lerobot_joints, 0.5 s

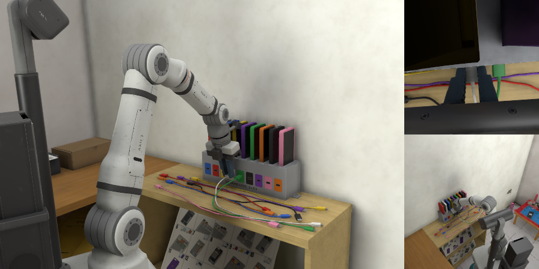R joints -29 17 109 -4 39 11, 531 250 56, 25 9 -96, 35 -94 1, 15. Torso joints 316. Camera -184 -921 532, 45 86 -24, 88 -47 -4
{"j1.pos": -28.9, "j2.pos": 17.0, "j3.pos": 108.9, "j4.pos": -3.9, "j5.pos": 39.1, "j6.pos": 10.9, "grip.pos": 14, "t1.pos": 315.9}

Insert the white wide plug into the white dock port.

{"j1.pos": -28.8, "j2.pos": 18.7, "j3.pos": 106.5, "j4.pos": -3.9, "j5.pos": 39.7, "j6.pos": 10.7, "grip.pos": 0, "t1.pos": 315.8}
